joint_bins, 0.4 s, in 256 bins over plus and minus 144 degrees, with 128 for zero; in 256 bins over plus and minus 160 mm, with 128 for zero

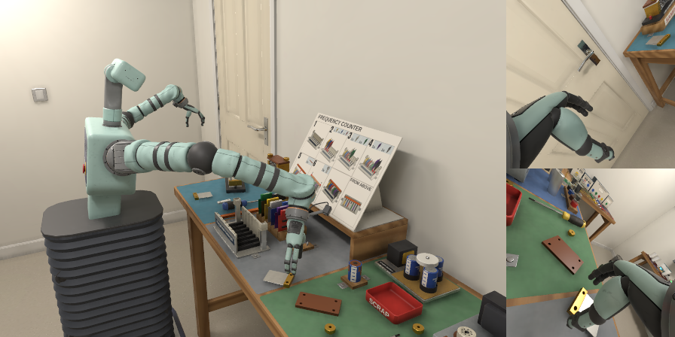R joints 93 81 -119 50 -116 101 -90, 434 -685 58, 0 0 -100, -71 -71 0, 66, tips 13 0 104, 18 79 105, 3 79 105. L joints 27 83 10 85 114 -94 21, 505 526 193, 0 0 -100, -99 16 0, 66, tips 13 0 105, 18 -79 105, 3 -79 105. Torso joints 210. Base. Camera -32 -1484 658, 38 87 -33, 91 -41 -2

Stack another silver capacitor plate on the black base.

129 131 128 132 127 128 130 209 128 128 128 128 128 128 128 128 128 128 128 128 128 128 128 128 210 128 128 128 128 128 128 128 128 128 128 128 128 128
